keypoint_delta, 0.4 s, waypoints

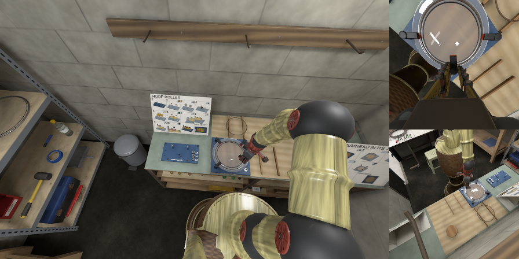R 314 946 335, 1 100 2, 72 -2 69, 20. Base. Camera 1811, 0 87 50, 100 0 0

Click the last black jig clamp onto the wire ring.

R523514455515500513489500483 B500500500
